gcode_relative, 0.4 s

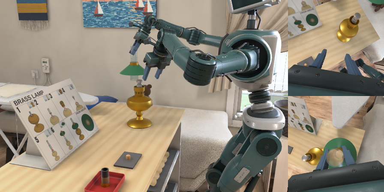R 648 -165 367, 44 27 -85, 52 -85 0, 37. L 438 191 309, 39 -32 -86, -64 -77 0, 56. Base. Camera 117 1373 566, 28 -92 -27, -96 -29 0

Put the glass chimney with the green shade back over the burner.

T1 G91 G1 X-30.7 Y61.8 Z52.1 A0.1 B-0.2 C1.5 S31.9
